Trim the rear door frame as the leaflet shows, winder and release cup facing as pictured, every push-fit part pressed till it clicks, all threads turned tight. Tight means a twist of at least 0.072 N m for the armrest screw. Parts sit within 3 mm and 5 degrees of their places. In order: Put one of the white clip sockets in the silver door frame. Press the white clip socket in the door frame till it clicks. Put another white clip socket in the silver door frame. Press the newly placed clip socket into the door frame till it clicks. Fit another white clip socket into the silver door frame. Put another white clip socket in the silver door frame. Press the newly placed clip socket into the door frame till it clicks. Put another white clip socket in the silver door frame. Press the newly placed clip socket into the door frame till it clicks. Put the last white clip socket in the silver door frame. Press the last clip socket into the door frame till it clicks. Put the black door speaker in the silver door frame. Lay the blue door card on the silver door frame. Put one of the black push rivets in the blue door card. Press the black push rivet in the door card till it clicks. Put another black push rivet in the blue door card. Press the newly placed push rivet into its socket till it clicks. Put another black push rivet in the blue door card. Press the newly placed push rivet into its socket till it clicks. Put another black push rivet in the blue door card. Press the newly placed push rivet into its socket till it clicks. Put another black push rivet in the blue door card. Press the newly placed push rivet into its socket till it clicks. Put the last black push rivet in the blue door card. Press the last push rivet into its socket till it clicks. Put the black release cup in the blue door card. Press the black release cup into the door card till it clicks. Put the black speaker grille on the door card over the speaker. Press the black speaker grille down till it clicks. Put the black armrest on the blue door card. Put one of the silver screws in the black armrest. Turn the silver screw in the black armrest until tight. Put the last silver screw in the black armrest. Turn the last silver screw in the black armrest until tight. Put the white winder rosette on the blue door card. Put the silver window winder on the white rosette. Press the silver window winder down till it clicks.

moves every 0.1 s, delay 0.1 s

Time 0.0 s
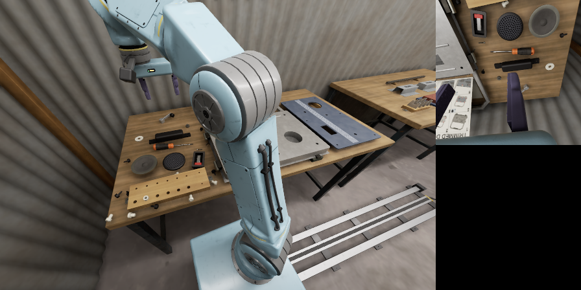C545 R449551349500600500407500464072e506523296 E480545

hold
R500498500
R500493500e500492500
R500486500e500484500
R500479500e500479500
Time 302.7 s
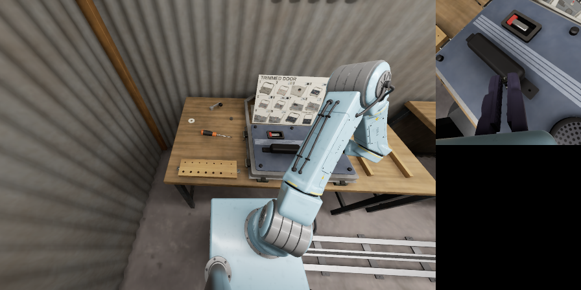C555 R612640352435550557567500575008e594555331 E500555

R529522493508505508500
R512525502505503505500
R500524507502502502500
R495519508
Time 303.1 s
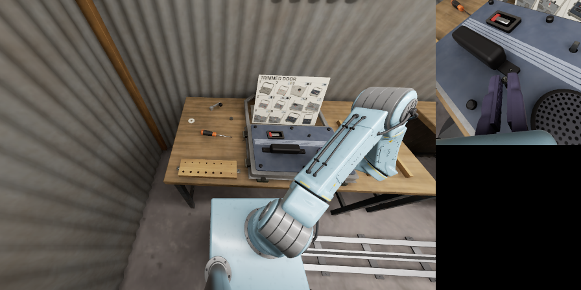C555 R621649351435537566571500570008e607566329 E500555

R495512506
R497506503
hold
hold
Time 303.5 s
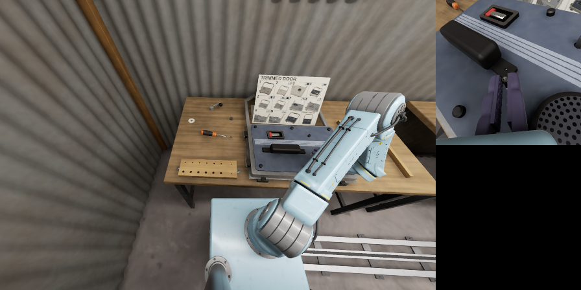C555 R620654353435537566572500570008e607569330 E500555

hold
R496500504501500500500
R491501507501500499500
R486501511501500498500
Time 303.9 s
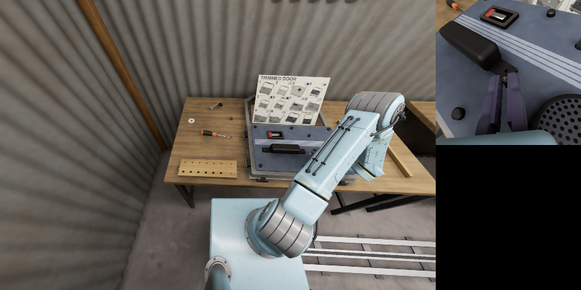C555 R619654354435537567572499570008e607569331 E500555

R484501513502500498500
R487501511502500498500
R492501507
hold
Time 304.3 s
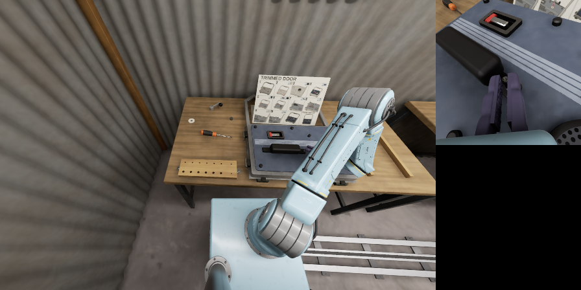C555 R613655359437537568572496570008e602568334 E500555

R499501501
R500502500
R500503500
hold
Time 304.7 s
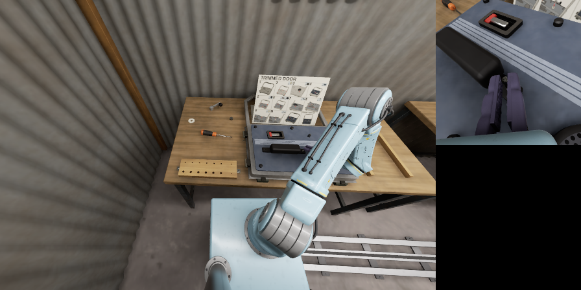C555 R612655359436537568572496570008e602568335 E500555

hold
hold
R500502501
R500504501
R500505500
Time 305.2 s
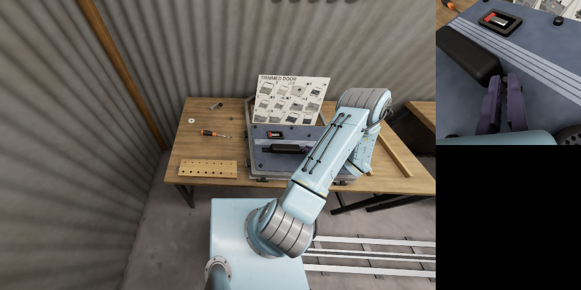C555 R612656359436537568572496570008e602569335 E500555

R500505500
hold
hold
hold
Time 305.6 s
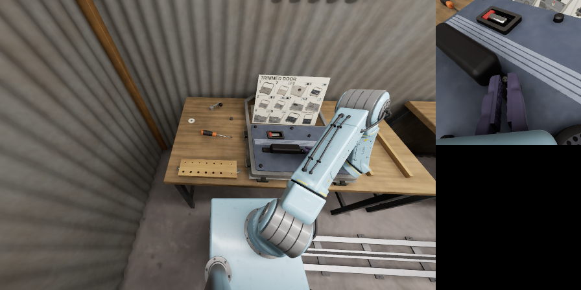C555 R612658359437537568572496569008e602570335 E500555

hold
R500502500
R500504500
R500506500
R499508500
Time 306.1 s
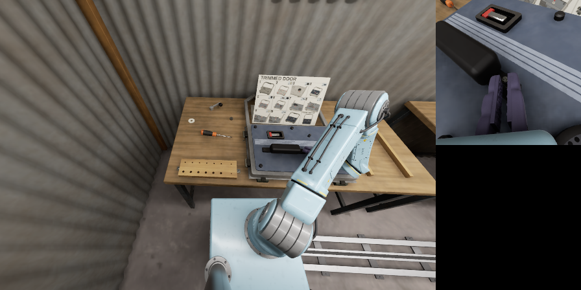C555 R612659359436537568572496570008e603571336 E500555

R500507500
R500505499
hold
R500501500500500500500
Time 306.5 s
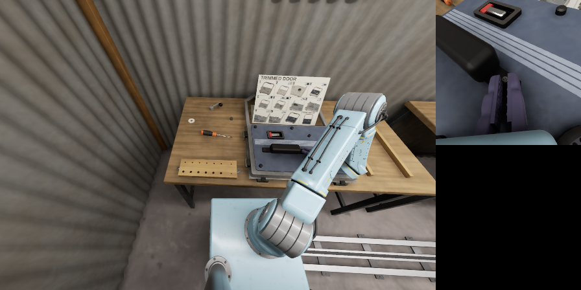C555 R613661359436537568572496570008e604573336 E500555

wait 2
R500501500500500500504
hold
R500501500500500500510
R500502500500500499504
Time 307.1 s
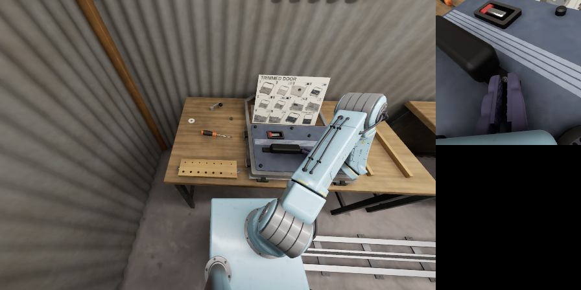C555 R613661359436536568572496570009e604573336 E500555

R500502500
R499502500499500500500
hold
hold
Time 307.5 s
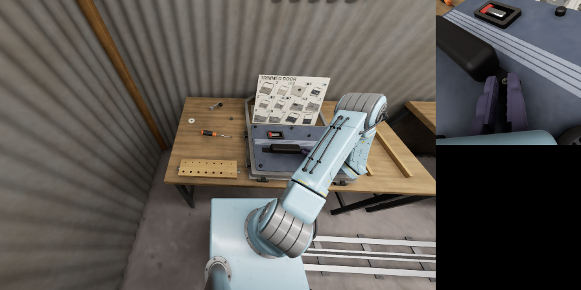C555 R613661359436536568572496570013e604573336 E500555

R500502501
hold
R500502501500500499503
hold
hold
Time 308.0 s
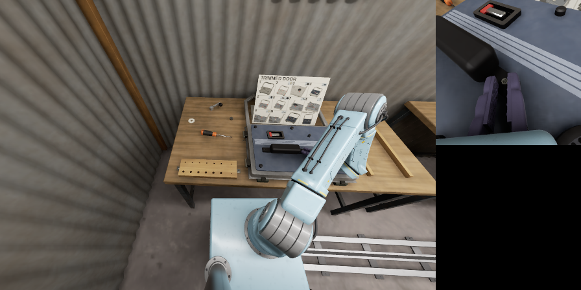C555 R613661359436537568572495570014e604573336 E500555

hold
hold
R499494500
R500486500
R502480503499502500500
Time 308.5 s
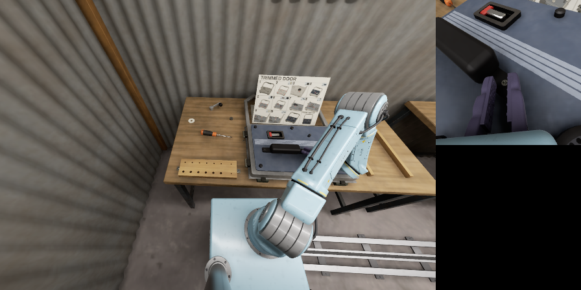C555 R613658359436537568572495570016e603571335 E500555

R505481507498506500500
R511486513497511500500e489486499
R517493519495515501500
R524495525494522503500
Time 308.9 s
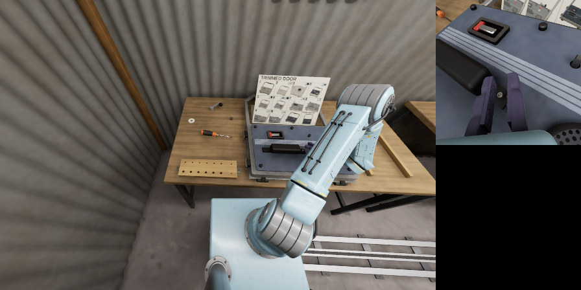C555 R617652365447540575581499558016e599565334 E500555

R529493528493527504500
R534490527493532506500
R536489525493535508500
R536489519494535510500
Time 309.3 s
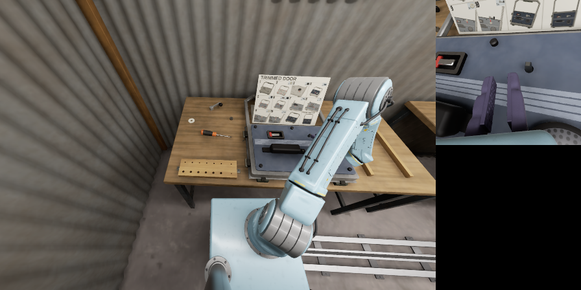C555 R631648377481546587598512516016e593559335 E500555

R534489515495535512500
R532490509496536514500
R528492504497536515500
R525494499497536517500
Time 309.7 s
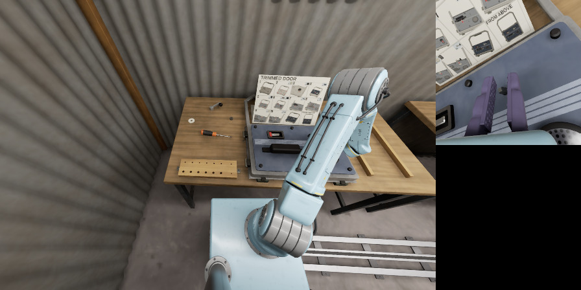C555 R643644382512551585591529470016e587555335 E500555

R519497494498535518500
R514499491499535519500
R508502488498535520500
R502505485498535521500
